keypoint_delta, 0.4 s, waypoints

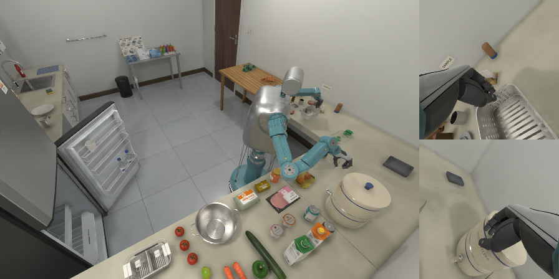R 791 912 740, 16 99 -5, 94 -17 -30, 20, tips 16 29 124, 21 65 126, 4 64 126. L 1100 1090 1659, -1 100 0, -87 -1 -50, 0, tips 15 -42 124, 21 -52 125, 3 -54 125. Base. Camera 1950, -1 68 73, 100 1 0

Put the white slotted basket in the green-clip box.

R500500500496501501504499499t500500499i500500500m500501500 L510442505476495484483500488t506459473i497528483m502513492
